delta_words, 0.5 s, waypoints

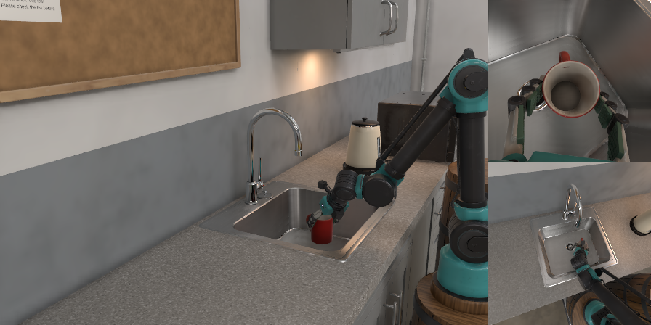R 259 666 1504, -19 77 61, 95 -1 30, 77. Camera 782, -1 28 96, 100 3 0

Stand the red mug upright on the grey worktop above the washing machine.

R left 83 up 116 near 132 ccw 5 close 16
